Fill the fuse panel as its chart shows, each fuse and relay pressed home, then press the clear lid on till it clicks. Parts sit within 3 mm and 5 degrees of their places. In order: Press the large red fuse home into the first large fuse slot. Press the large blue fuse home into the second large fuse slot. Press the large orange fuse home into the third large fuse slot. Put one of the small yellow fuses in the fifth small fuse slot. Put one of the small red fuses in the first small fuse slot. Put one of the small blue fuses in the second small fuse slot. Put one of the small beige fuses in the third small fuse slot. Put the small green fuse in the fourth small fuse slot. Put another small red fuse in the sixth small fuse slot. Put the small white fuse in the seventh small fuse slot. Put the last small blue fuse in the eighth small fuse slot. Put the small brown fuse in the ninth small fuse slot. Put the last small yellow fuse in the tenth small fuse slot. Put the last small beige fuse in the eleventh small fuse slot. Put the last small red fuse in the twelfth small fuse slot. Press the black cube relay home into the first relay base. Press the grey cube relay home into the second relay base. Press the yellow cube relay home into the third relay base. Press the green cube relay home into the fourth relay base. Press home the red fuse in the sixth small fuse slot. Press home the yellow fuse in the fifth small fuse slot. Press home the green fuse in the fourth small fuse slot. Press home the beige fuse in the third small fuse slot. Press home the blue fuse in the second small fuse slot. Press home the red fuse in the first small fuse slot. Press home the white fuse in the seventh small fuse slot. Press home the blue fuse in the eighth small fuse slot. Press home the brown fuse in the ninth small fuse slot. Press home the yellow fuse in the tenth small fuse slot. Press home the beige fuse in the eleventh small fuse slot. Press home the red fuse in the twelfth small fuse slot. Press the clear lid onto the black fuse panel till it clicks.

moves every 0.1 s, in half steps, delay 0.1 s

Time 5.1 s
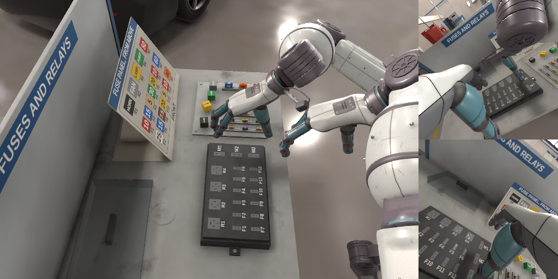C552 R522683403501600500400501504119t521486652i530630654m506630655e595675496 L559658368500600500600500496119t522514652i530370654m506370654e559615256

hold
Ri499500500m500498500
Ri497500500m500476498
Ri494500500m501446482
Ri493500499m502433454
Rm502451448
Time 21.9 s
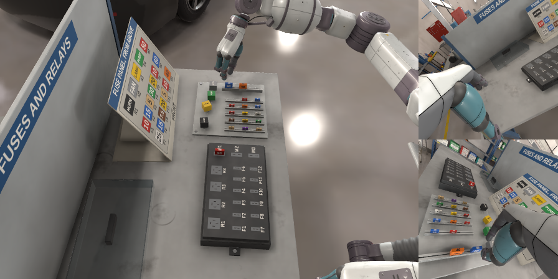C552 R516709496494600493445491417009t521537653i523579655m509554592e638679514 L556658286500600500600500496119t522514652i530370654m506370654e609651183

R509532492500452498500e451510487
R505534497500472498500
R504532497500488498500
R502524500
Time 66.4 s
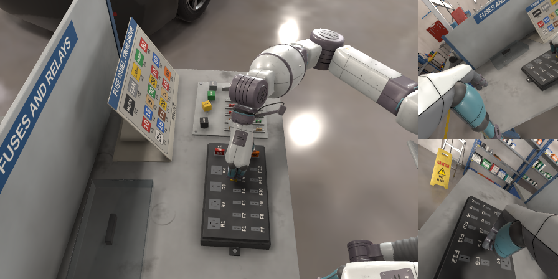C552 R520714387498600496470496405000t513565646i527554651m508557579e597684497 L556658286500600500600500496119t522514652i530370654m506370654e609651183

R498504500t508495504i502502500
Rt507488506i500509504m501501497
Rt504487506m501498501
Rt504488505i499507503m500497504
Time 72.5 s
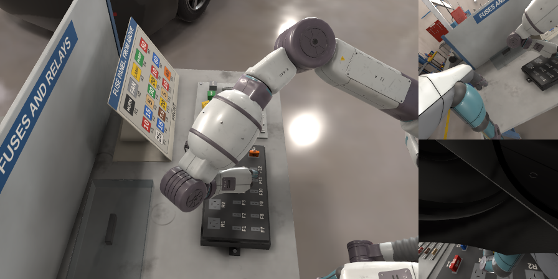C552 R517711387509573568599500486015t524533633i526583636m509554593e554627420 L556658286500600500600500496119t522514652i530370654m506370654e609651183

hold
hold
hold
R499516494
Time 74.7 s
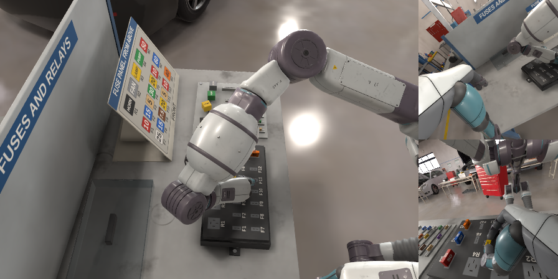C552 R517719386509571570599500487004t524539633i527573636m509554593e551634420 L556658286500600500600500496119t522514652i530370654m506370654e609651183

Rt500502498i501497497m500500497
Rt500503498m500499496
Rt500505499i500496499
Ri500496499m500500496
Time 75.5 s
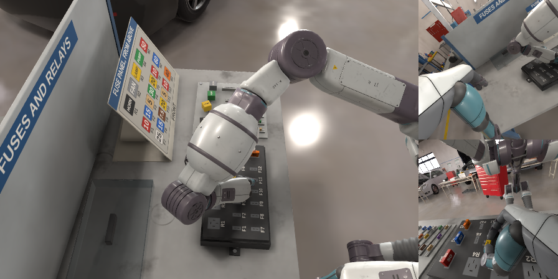C552 R517719386509571570599501487004t524539633i527573636m509554586e551634419 L556658286500600500600500496119t522514652i530370654m506370654e609651183

Rm500500497
Rm500501497
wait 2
R500496500e501494496
R500490500e503488493
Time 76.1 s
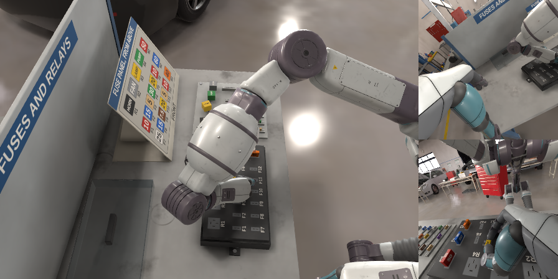C552 R517719386509571570599501487005t524539633i527573636m509555581e551634419 L556658286500600500600500496119t522514652i530370654m506370654e609651183

R500484500t500503499e505484495
R500482500t500502499i500497498m500500501e504482491
R500474502m500500503e508474490
R500466500e512466487
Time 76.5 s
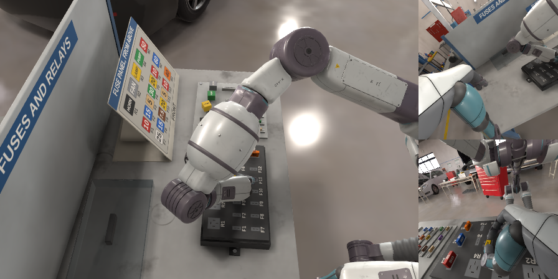C552 R517716386509571570599500487005t524539634i527572636m509555581e552630418 L556658286500600500600500496119t522514652i530370654m506370654e609651183

R500464500500502500500m500500503e514464487
R500468500e511468485
R500480500e507482493
R500492500e501494496
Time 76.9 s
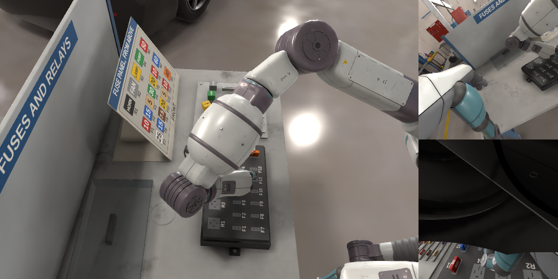C552 R517710386509571570599501486005t524538634i527572636m509555585e554625416 L556658286500600500600500496119t522514652i530370654m506370654e609651183

Re500500500
hold
hold
Rt501504498i501497499
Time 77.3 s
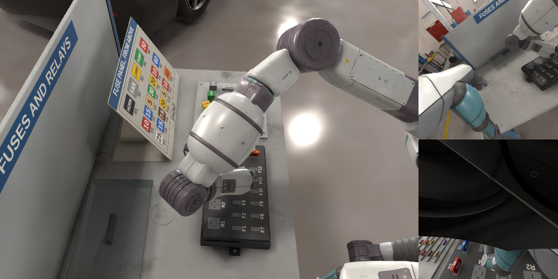C552 R517709386510571570599500486005t524538634i527572636m509555585e554624416 L556658286500600500600500496119t522514652i530370654m506370654e609651183

Rm500500499
Rm500500498
Ri500496498
Rm500500498
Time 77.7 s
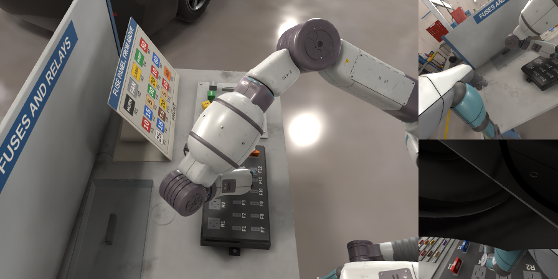C552 R517709386510571570599500486005t524539633i527573636m509555583e554624416 L556658286500600500600500496119t522514652i530370654m506370654e609651183

hold
hold
Rt501506498i501495498m500500499
Rm500500498
Ri501494497
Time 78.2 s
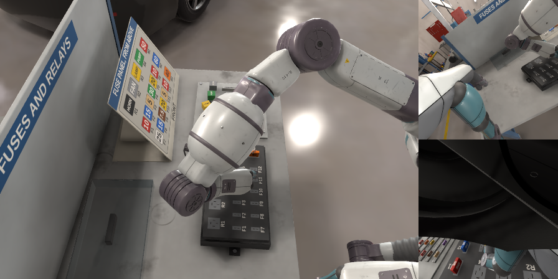C552 R517709386510571570599500486005t524539633i527573636m509555582e554624416 L556658286500600500600500496119t522514652i530370654m506370654e609651183

Rm500501498
hold
hold
Rm500500499
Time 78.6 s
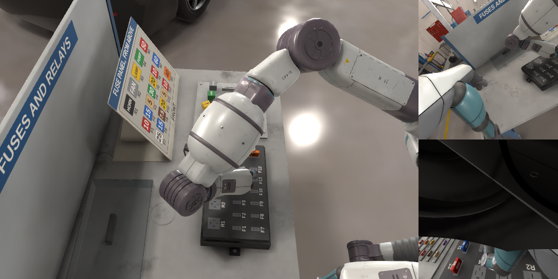C552 R517709386510571570599500486005t524539633i527573636m509556579e554624416 L556658286500600500600500496119t522514652i530370654m506370654e609651183

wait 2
R499494504490508500500e502508532
R498490511482516502500e505520566
R498486519474522505500e510528592
R500488522473524507500t500507497i501492496e516530599
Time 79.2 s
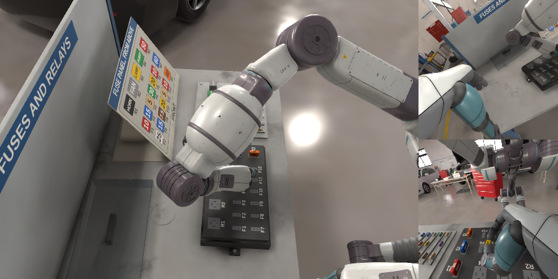C552 R517707387514578561597500477005t524539633i527573636m509556579e555627426 L556658286500600500600500496119t522514652i530370654m506370654e609651183

R500486522471524508500t501509497i502491496
R500484520471526508500t501508497i502493496
R502484518471526510500t501509496i502492495e531512584
R502486520472526512500t501508497i501493496e532526591
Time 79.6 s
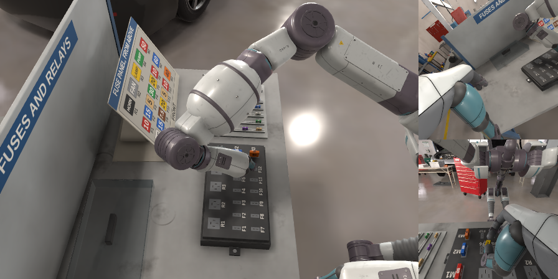C552 R517705390518588545593500463005t524539634i528572636m509556579e559629439 L556658286500600500600500496119t522514652i530370654m506370654e609651183

R502488522472524514500t501509496i501492496e536526591
R502488522472524514500t501510495i501491495
R502486520474526513500t501511495i501490495e543520581
R504486520474526515500t501510495i501491495e546534587
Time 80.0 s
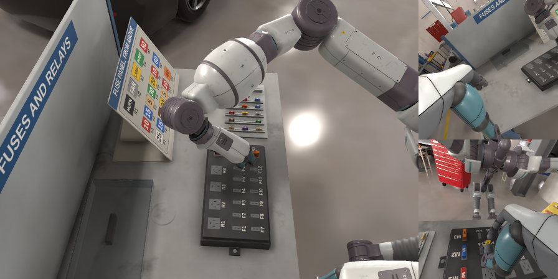C552 R517702394515596525585501447005t524539634i527572636m509556579e566633456 L556658286500600500600500496119t522514652i530370654m506370654e609651183

R503490524478528514500t502509496i502492496e549534584
R504494530480530514500t502510495i502491495e551540582
R501496535486534511500t502511495i502490495e554538577
R502500538489536508500t501510496e552536569
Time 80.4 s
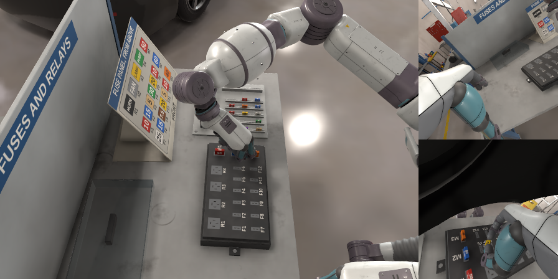C552 R518700398508599509573500431005t524539634i527572636m509556579e576640472 L556658286500600500600500496119t522514652i530370654m506370654e609651183

R500500543493538505500t501509496i501492496e551532561
R501502545496538503500t501506497i501494497e550536557
R501504547498538502500e549530551
R501504545498538502500t501507497i501493497
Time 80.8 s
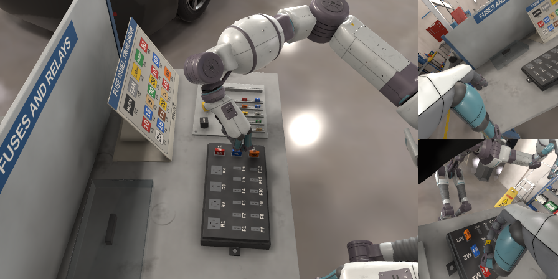C552 R518701406507600504552500415005t524539634i527572636m509556579e586647485 L556658286500600500600500496119t522514652i530370654m506370654e609651183

R499502547498538502500t501506497i501494497
R501504547498538502500
R501504547498538502500
R501504547498538502500e558504537
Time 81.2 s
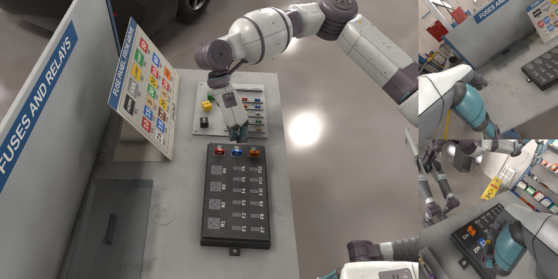C552 R518701416506600502527500404005t525539633i527572636m509556579e596650494 L556658286500600500600500496119t522514652i530370654m506370654e609651183

R501504545498538502500t500507497i501493496
R501502545500540502500t500506498i501494497
R501504547500540502500t500507497i501493496e551526533
R501502547498538502500t501508497i501492496e553530532
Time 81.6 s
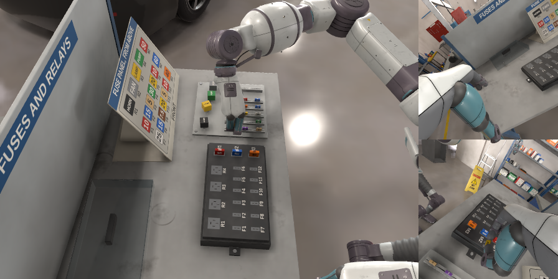C552 R518702426506600500497500400005t524539634i527572636m509556579e610653502 L556658286500600500600500496119t522514652i530370654m506370654e609651183

R501504547498538502500t501509496i501491495e555526530
R501504547500538502500t501508497i501492496e554518526
R501502545500538502500t501507497i501493496
R501502545500538502500t501508497i501492496
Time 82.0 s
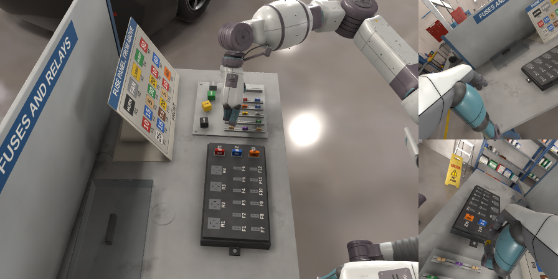C552 R518703435505600498470500404005t524539634i527572636m509556579e620658508 L556658286500600500600500496119t522514652i530370654m506370654e609651183

R501504545500538502500t501507497i501493496
R501504547500538502500t501508497i501492496
R501504545501538504500t502509496i502491495e551526518
R501504545501538504500t502511496i502490495
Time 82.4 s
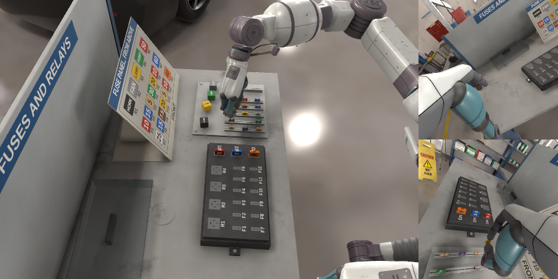C552 R519704443504600498449500414005t524539634i527572636m509556579e628660510 L556658286500600500600500496119t522514652i530370654m506370654e609651183

R501504545500538502500t502512495i502489494
R501502545500538502500
R501502545502538502500t501511495
R501502545502538502500t501512494
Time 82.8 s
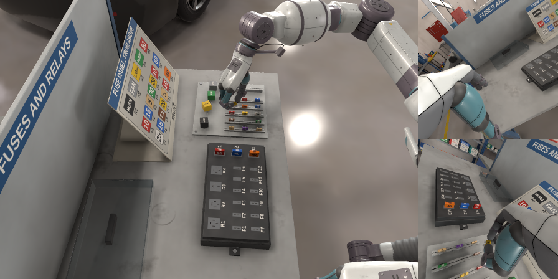C552 R519704452502600497428500431005t525539634i527572636m509556579e637664513 L556658286500600500600500496119t522514652i530370654m506370654e609651183

R501504545502538502500
R501504545502538502500
R501504545502538502500
R501502545502538502500
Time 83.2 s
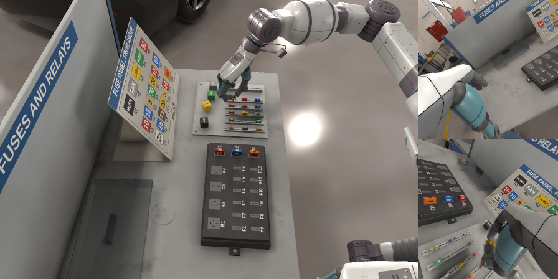C552 R519705461501600498412500453005t524539634i527572636m509556579e644667515 L556658286500600500600500496119t522514652i530370654m506370654e609651183

R501502545502538502500
R501504545502538502500
R500508543505538503500
R500512543509536502500
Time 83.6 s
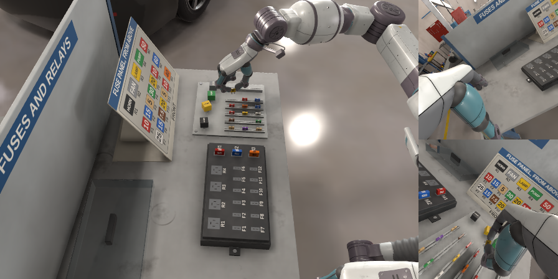C552 R519706472500600499402500481005t524539634i527572636m509556579e650670515 L556658286500600500600500496119t522514652i530370654m506370654e609651183

R501520536516534501500
R500526531523530502500
R500528522523524502500
R499522516520516500500
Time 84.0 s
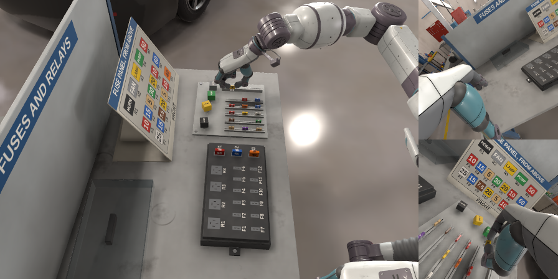C552 R519710478500600510400500501005t524539634i527572636m509556579e651671516 L556658286500600500600500496119t522514652i530370654m506370654e609651183

R500514508514508499500
hold
Rt501509496i501492496
Rt501506497i501494497
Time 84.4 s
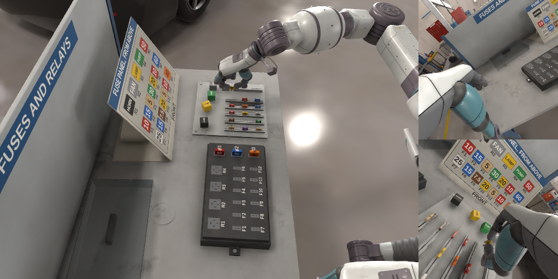C552 R519712480501598517400500506005t524539634i527572636m509556579e649670515 L556658286500600500600500496119t522514652i530370654m506370654e609651183

hold
R500502498504500499500
R500504498510500500500
R501504496514500499500
R501504496518500498500
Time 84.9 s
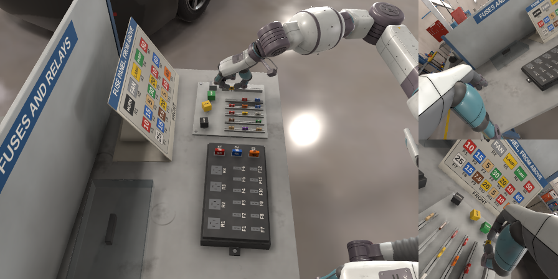C552 R519713480501598521400500506005t524539634i527572636m509556579e648670515 L556658286500600500600500496119t522514652i530370654m506370654e609651183

R499504496518500498500
R499506496518500498500
R499506496518500498500
R501504496518500500500
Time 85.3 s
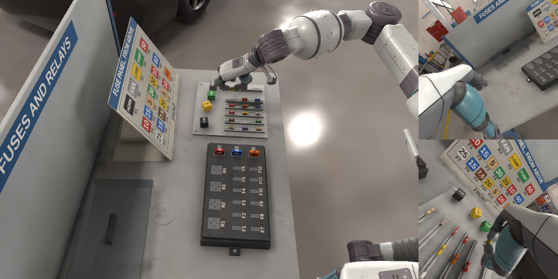C552 R519714480502594533400500506005t524539634i527572636m509556579e645669515 L556658286500600500600500496119t522514652i530370654m506370654e609651183

R501504496518500500500
R501504496518500498500
R499506496518500498500
R499506496518500498500
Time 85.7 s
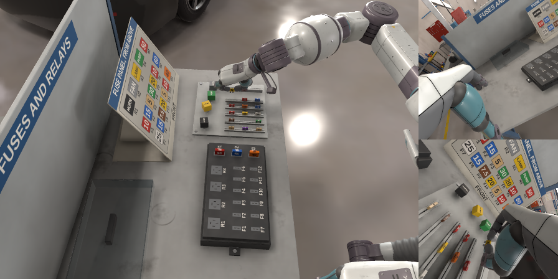C552 R520714480502590543400500506005t524539634i527572636m509556579e642669514 L556658286500600500600500496119t522514652i530370654m506370654e609651183

R499506496520500498500
R499506496520500498500
R499506496518500498500
R500506498518500498500
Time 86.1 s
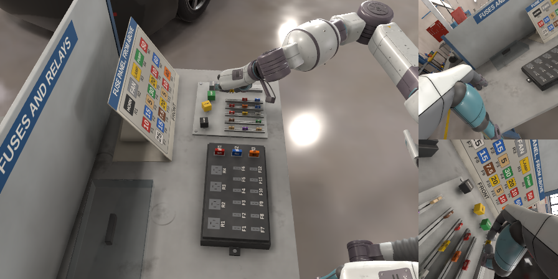C552 R519715480504584555400500506005t524539634i527572636m509556579e638668514 L556658286500600500600500496119t522514652i530370654m506370654e609651183

R502506498518500500500
R501506496518500500500
R501506496518500498500e480494494
R500504498516500499500
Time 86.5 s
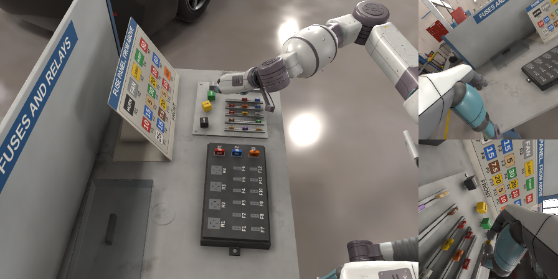C552 R520716480504576564400500506005t524539634i527572636m509556579e634668513 L556658286500600500600500496119t522514652i530370654m506370654e609651183

R500502498512500500500
hold
hold
hold
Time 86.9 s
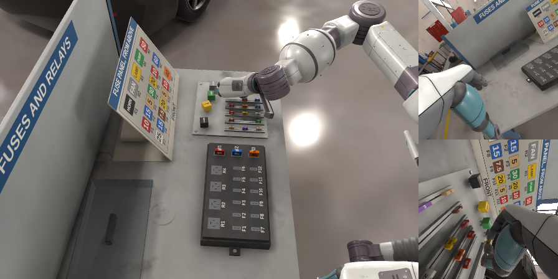C552 R520716479504571571400500506005t524539634i527572636m509556579e631667512 L556658286500600500600500496119t522514652i530370654m506370654e609651183

R498508500
R498518500500502500500
R498524500
R498522498500502500500
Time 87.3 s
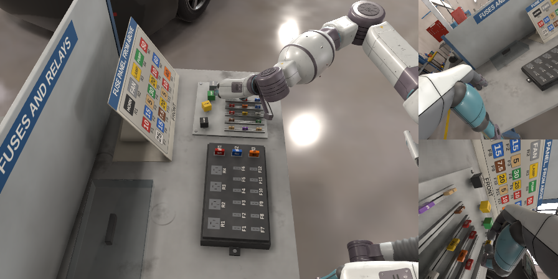C552 R519719480505571571400500507005t524539634i527572636m509556579e631668512 L556658286500600500600500496119t522514652i530370654m506370654e609651183

R498520498
R500516500
R500510500
hold
